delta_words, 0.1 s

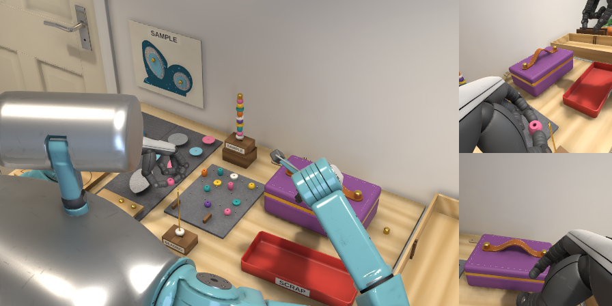R 158 805 903, -31 87 39, 78 0 63, 13, tips 15 27 124, 16 67 126, 6 44 74. L -134 858 990, 28 87 -41, -83 0 -56, 5, tips 18 -32 106, 18 -61 108, 6 -44 68. Base. Camera 1026, 0 61 79, 100 0 0

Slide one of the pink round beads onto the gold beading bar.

R right 0 open 1t500500500i500500500m500500500 L right 6 near 5 tipnear 1 close 3t500498499i501504498m500500500 B500500500
